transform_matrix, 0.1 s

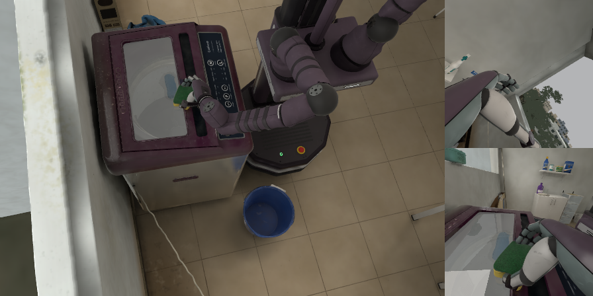R 111 -590 983, -30 -45 -84, -93 34 15, 70, tips 16 -1 140, 21 84 140, 4 85 140, -13 82 137, -28 82 121. L 489 77 1555, 0 -99 10, -100 0 -1, 114, tips 15 24 137, 21 -109 141, 4 -109 141, -13 -110 136, -28 -111 118. Camera 830 -706 2386, -32 14 -94, 23 97 7
right matrix: -0.217 -0.927 -0.305 0.111 -0.825 0.341 -0.451 -0.590 0.522 0.154 -0.839 0.983; gripper: 0.070; thumb: 0.016 -0.001 0.140; index: 0.021 0.084 0.140; middle: 0.004 0.085 0.140; ring: -0.013 0.082 0.137; little: -0.028 0.082 0.121
left matrix: -0.009 -1.000 0.000 0.489 0.104 -0.001 -0.995 0.077 0.995 -0.009 0.104 1.555; gripper: 0.114; thumb: 0.015 0.024 0.137; index: 0.021 -0.109 0.141; middle: 0.004 -0.109 0.141; ring: -0.013 -0.110 0.136; little: -0.028 -0.111 0.118

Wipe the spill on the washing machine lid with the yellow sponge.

right matrix: -0.217 -0.928 -0.304 0.079 -0.825 0.341 -0.451 -0.591 0.522 0.153 -0.839 0.980; gripper: 0.055; thumb: 0.015 0.003 0.140; index: 0.021 0.082 0.140; middle: 0.004 0.083 0.140; ring: -0.013 0.080 0.136
left matrix: -0.011 -1.000 -0.001 0.489 0.104 -0.001 -0.995 0.077 0.995 -0.011 0.104 1.555
